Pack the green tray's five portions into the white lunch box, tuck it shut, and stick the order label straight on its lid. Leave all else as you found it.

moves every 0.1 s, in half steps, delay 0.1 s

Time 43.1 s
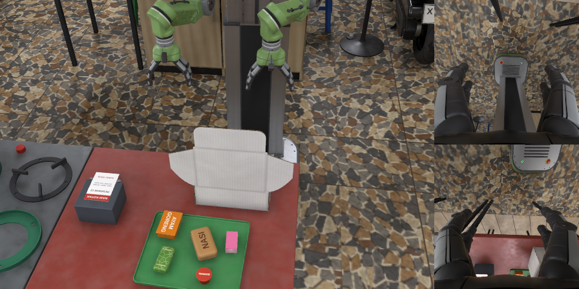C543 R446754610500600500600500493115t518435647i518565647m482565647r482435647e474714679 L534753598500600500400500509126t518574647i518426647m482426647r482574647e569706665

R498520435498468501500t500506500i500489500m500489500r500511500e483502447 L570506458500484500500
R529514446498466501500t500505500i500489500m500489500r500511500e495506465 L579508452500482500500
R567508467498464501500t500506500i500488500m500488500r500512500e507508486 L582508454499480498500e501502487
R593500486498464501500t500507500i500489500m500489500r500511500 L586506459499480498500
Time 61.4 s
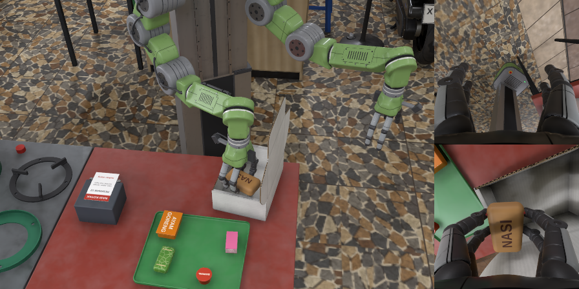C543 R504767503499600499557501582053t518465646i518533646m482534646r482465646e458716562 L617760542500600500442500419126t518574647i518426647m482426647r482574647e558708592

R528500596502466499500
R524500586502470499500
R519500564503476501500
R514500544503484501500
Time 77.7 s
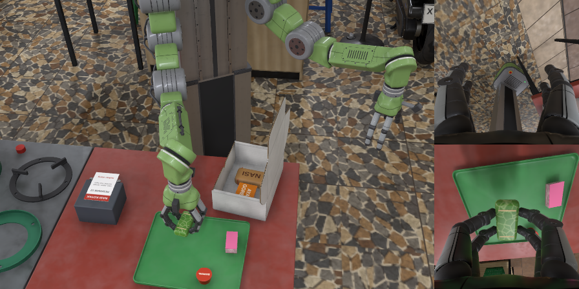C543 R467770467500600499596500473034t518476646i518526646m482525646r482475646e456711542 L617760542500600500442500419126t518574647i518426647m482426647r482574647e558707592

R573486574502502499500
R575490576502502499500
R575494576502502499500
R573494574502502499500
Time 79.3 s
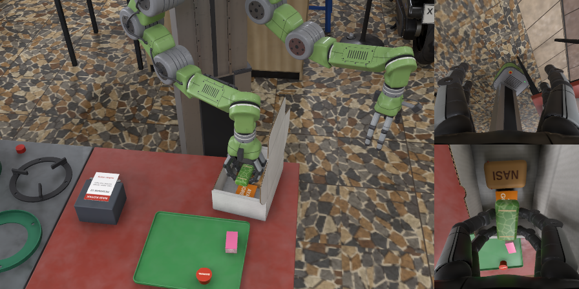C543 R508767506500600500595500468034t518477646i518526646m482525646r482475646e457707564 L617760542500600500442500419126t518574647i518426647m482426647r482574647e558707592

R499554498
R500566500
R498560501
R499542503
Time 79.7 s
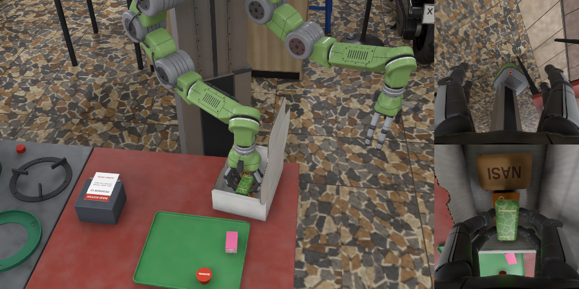C543 R508780506500600501595500468034t518477646i518526646m482525646r482475646e457711563 L617760542500600500442500419126t518574647i518426647m482426647r482574647e558707592

R499526503
R498518504
hold
hold
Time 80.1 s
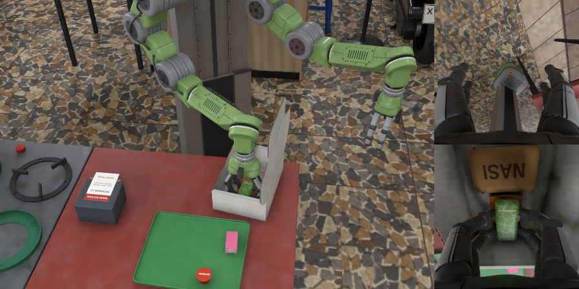C543 R508785506500600501595500468034t518477646i518526646m482525646r482475646e457714563 L617760542500600500442500419126t518574647i518426647m482426647r482574647e558707592

hold
Rt500509497i500488497m500488497r500512497
R498498501t500503499i500496499m500496499r500504499
R498496501t500499500i500501500m500501500r500499500
R498492501t500499500i500501500m500501500r500499500
R498478501t500498500i500502500m500501500r500498500
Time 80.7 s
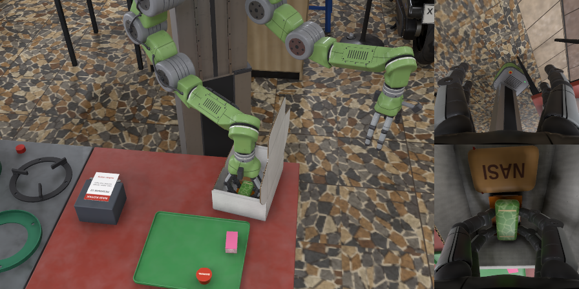C543 R508785506500600500595500468037t518475647i518528646m482527646r482474646e457714564 L617760542500600500442500419126t518574647i518426647m482426647r482574647e558707592

R497458499t500498500i500502500m500502500r500498500
R493434497t500493500i500505500m500505500r500494500
R485418488500498500500t500489500i500509500m500510500r500490500
R459434465500492500500t500491500i500507500m500508500r500492500e502484492
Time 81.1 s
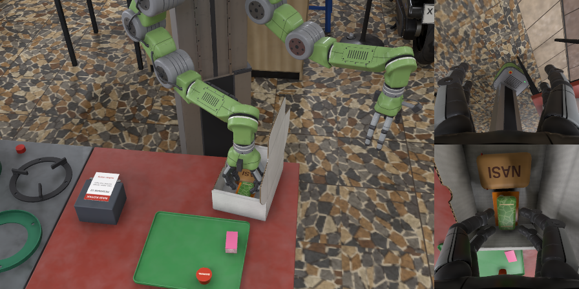C543 R507774505501600500595499469045t518470647i518531647m482530646r482470646e457711564 L617760542500600500442500419126t518574647i518426647m482426647r482574647e558707592

R437462438501488502500e504500481 Le500500500
R436492418501486502500
R446512409501484502500
R468528402498484501500
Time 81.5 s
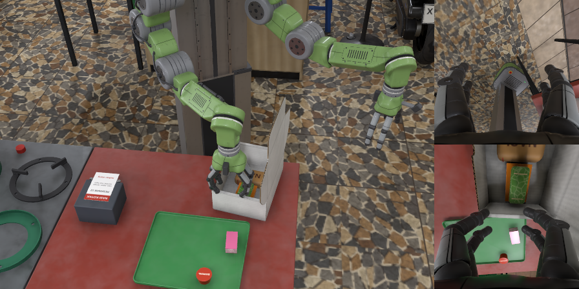C543 R496768492501600501597499477058t518463647i518537647m482536646r482464646e458709560 L617760542500600499442500419126t518574647i518426647m482426647r482574647e558707592

R490538399498484501500
R507540403498484501500
R516538414497486499500
R516530435496490500500
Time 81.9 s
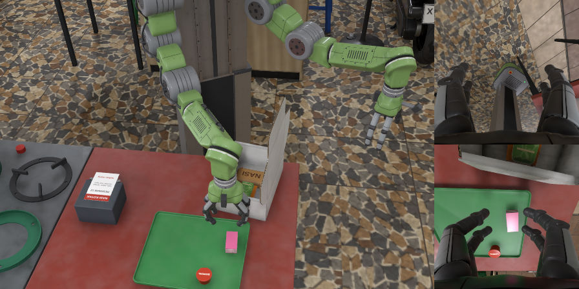C543 R495776471501600502599500489058t518463647i518537647m482536646r482464646e464711543 L617760542500600500442500419126t518574647i518426647m482426647r482574647e558707592

R512520459496492500500
R505510482
hold
R498498501
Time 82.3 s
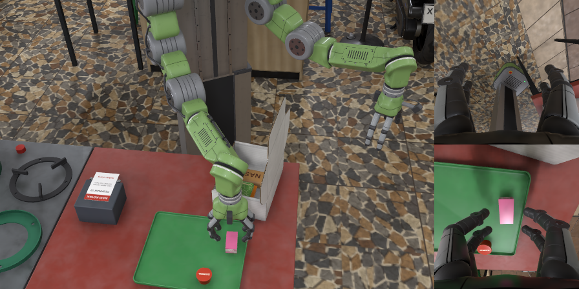C543 R497780463500600501600500493058t518463647i518537647m482536646r482464646e467710534 L617760542500600500442500419126t518574647i518426647m482426647r482574647e558707592

hold
R498502501t500503500i500497500m500497500r500503500
R498514501500502500500t500505500i500495500m500495500r500505500
R498526501t500505500
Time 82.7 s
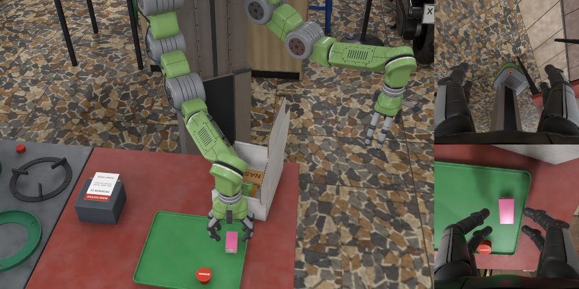C543 R497780463500600500600500493056t518464647i518536647m482536646r482465646e467711534 L617760542500600500442500419126t518574647i518426647m482426647r482574647e558707592

R499534503500502500500t500505500i500495500m500495500r500505500
R499534503t500505500i500495500m500495500r500505500
R498532501t500505500i500495500m500495500r500505500
R498526501t500505500i500495500m500495500r500505500
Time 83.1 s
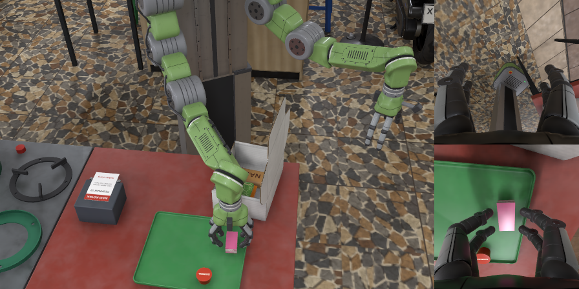C543 R497788463500600500600500492043t518471647i518530647m482530646r482470646e467712533 L617760542500600500442500419126t518574647i518426647m482426647r482574647e558707592

R498516504t500505500i500495500m500495500r500505500
Rt500505500i500495500m500495500r500505500
Rt500505500i500495500m500495500r500505500
R498498501t500505500i500495500m500495500r500505500
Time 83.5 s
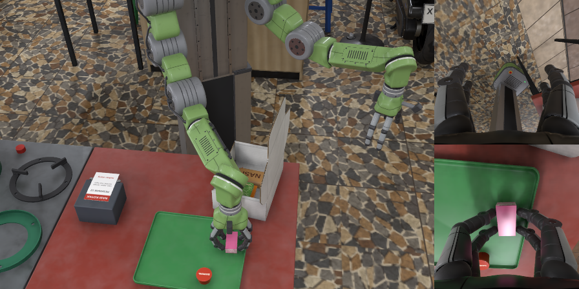C543 R497791463500600500600500492032t518477647i518524647m482524646r482476646e467713533 L617760542500600500442500419126t518574647i518426647m482426647r482574647e558707592

Rt500501500i500498500m500495500r500505500
Rt500503499i500495499m500496499r500504499
R498496501t500508497i500489496m500490496r500510496
R498482501t500512495i500483494m500484494r500516494
R499462503t500512496i500483494m500483494r500516494
R495438508500502500500
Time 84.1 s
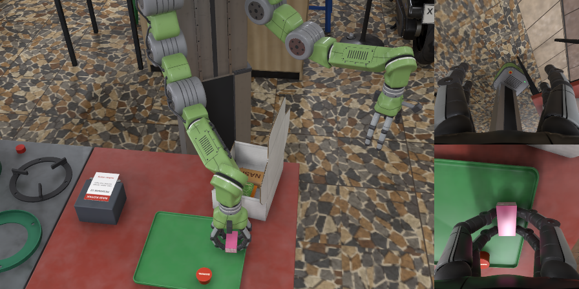C543 R497789463500600500600500492027t518479646i518522646m482522646r482479646e467713533 L617760542500600500442500419126t518574647i518426647m482426647r482574647e558707592

R491418515500504500500
R489416538500508500500
R491428560500512500500
R505452582500516500500
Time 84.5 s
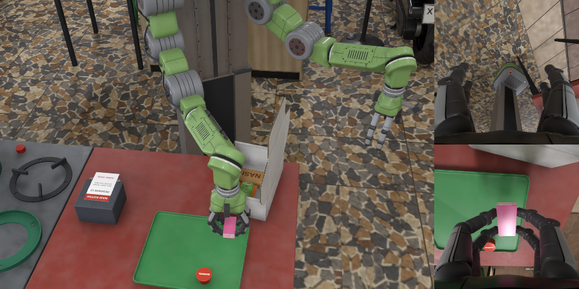C543 R496774466500600499599499489027t518479646i518522646m482522646r482479646e465710538 L617760542500600500442500419126t518574647i518426647m482426647r482574647e558707592

R523474595503516501500
R534488602503516501500
R537494599503514501500
R537496595503514501500
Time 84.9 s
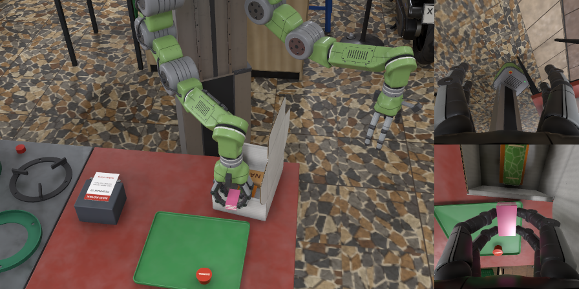C543 R500767485500600499597499478027t518479646i518522646m482522646r482479646e461708553 L617760542500600500442500419126t518574647i518426647m482426647r482574647e558707592

R532498587502512499500e482500542 Le500498500
R523500566502510499500e486500530
R516502544e492498517
R508500523e497498507
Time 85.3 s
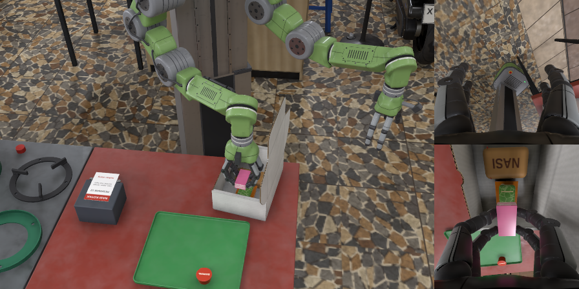C543 R507767503500600499595500469027t518479646i518522646m482522646r482479646e458708563 L617760542500600500442500419126t518574647i518426647m482426647r482574647e558706592

R501500509502502499500e500500500
Re502500499
R498500501502500499500
hold
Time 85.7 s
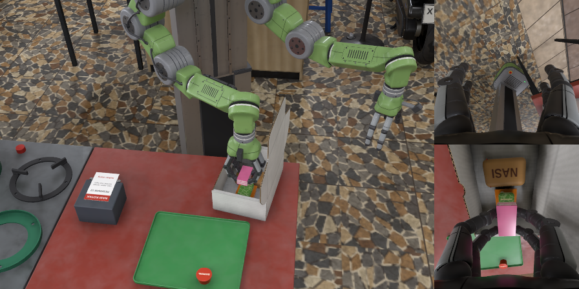C543 R508767505500600499595500468027t518479646i518522646m482522646r482479646e457708564 L617760542500600500442500419126t518574647i518426647m482426647r482574647e558706592

hold
R499510503
R499524503
R498538501
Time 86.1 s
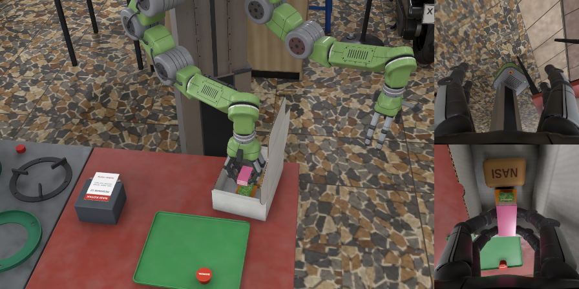C543 R508768505500600500595500468027t518479646i518522646m482522646r482479646e457708564 L617760542500600500442500419126t518574647i518426647m482426647r482574647e558706592

R497544502498500501500
R497538502
R498526501500500500500
R499518503
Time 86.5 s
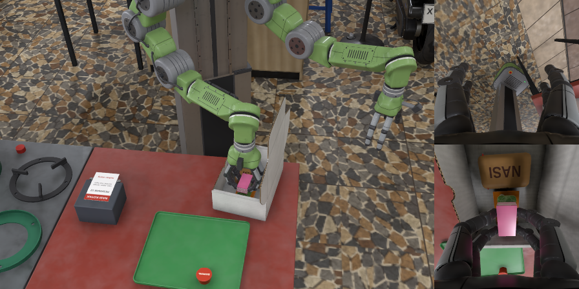C543 R508776505500600500595500468027t518479646i518522646m482522646r482479646e457711564 L617760542500600500442500419126t518574647i518426647m482426647r482574647e558706592

R498512504
R498506501
hold
hold
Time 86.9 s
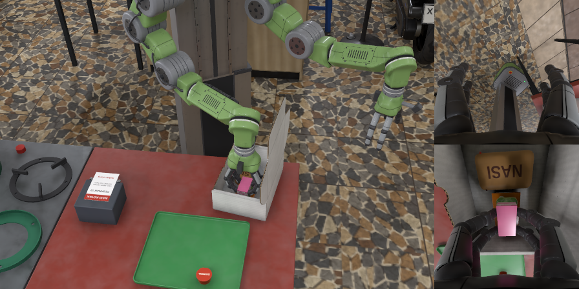C543 R508779506500600500595500468027t518479646i518522646m482522646r482479646e457712564 L617760542500600500442500419126t518574647i518426647m482426647r482574647e558706592

hold
R498496501t500506499i500491498m500492498r500508498
Rt500499500i500499500m500499500r500501500
R499496503i500501500m500501500r500499500
R499492503t500499500i500502500m500502500r500498500
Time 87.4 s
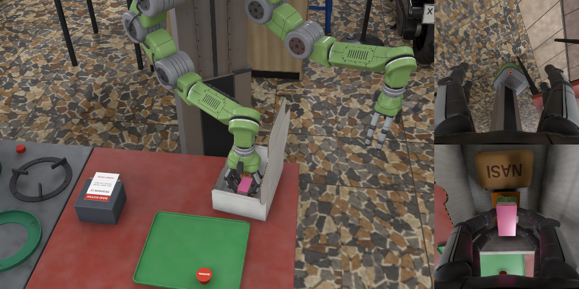C543 R508779505500600500595500468029t518478647i518523647m482523647r482478646e457712564 L617760542500600500442500419126t518574647i518426647m482426647r482574647e558706592

R498478501t500499500i500502500m500502500r500498500
R496462498500498500500t500497500i500503500m500502500r500498500
R490446485500490500500t500491500i500508500m500508500r500492500
R485440469500480500500t500488500i500510500m500511500r500489500
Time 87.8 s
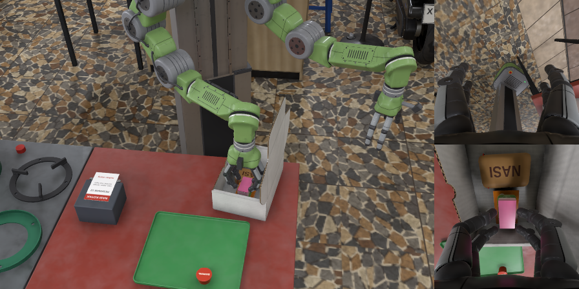C543 R508773505500600500595500469034t518476647i518526647m482525647r482475647e457710564 L617760542500600500442500419126t518574647i518426647m482426647r482574647e558706592

R479460452500470500500
R473486443500464500500
R471500440501462502500
R473498439498460501500
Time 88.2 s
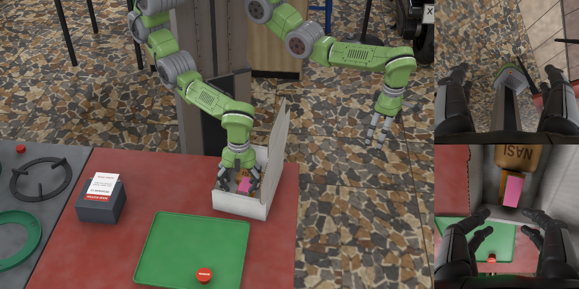C543 R503767494500600500600500492054t518465647i518535647m482535647r482466646e459709559 L617760542500600499442500419126t518574647i518426647m482426647r482574647e558706592

R471498440498460501500r500499500
R472500442498462501500
R472502442498462501500
R472504442498462501500
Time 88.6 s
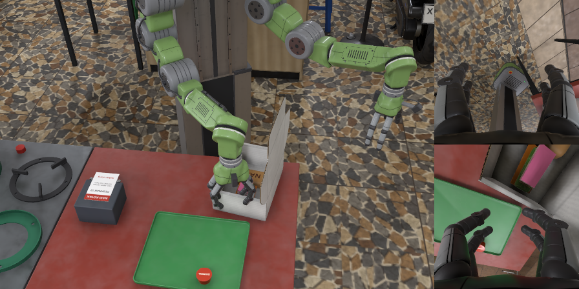C543 R497767481500600500598500521054t518465647i518535647m482535647r482465646e462709551 L617760542500600500442500419126t518574647i518426647m482426647r482574647e558706592

R474504441499462498500
R474504441499462498500
R471504440498462501500
R471506440498462501500
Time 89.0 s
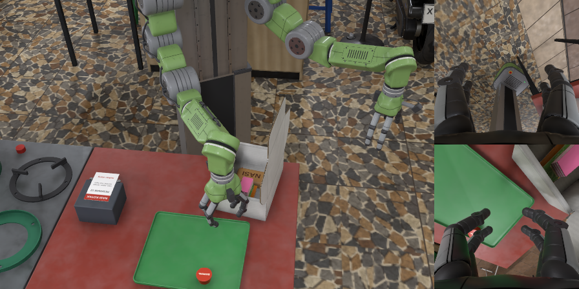C543 R492768468500600501588499548054t518465647i518535647m482535647r482465646e464710541 L617760542500600499442500419126t518574647i518426647m482426647r482574647e558706592

R474508441497462499500
R473512443497460499500
R474516445498460501500
R474520445498462501500
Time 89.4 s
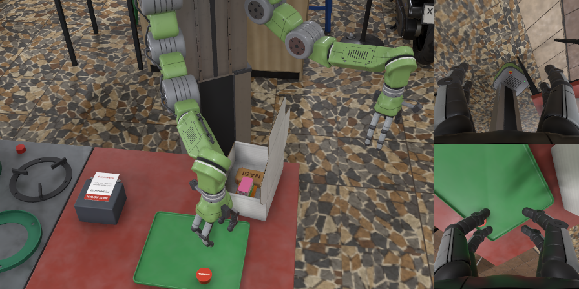C543 R486771455500600501570499571054t518465647i518535647m482535647r482465646e464709530 L617760542500600499442500419126t518574647i518426647m482426647r482574647e558706592

R476524447497462499500
R476524447497462499500
R477524449497464499500
R479522452497466499500
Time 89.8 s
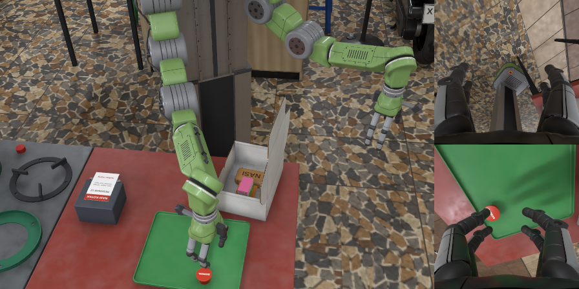C543 R481776443500600501548499588054t518465647i518535647m482535647r482465646e464707519 L617760542500600499442500419126t518574647i518426647m482426647r482574647e558706592

R485516465497474499500
R490510478497484499500
R495504492498492501500
hold
